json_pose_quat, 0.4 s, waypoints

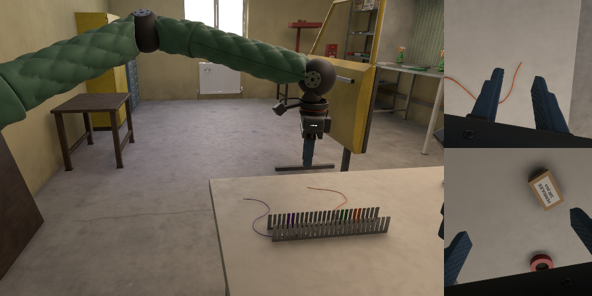R 851 -239 1037, 0 0 -100, 0 100 0, 110. L 891 248 950, -1 1 -100, 39 92 0, 32. Camera 521 -418 1256, 19 91 -35, 98 -21 0
{"right": {"position": [0.851, -0.239, 1.037], "rotation": [0.001, 0.000, -1.000, 0.001], "gripper": 0.110}, "left": {"position": [0.891, 0.248, 0.950], "rotation": [0.004, -0.199, -0.980, -0.003], "gripper": 0.032}}

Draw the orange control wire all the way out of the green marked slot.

{"left": {"position": [0.925, 0.230, 0.886], "rotation": [-0.001, -0.237, -0.972, -0.004]}}
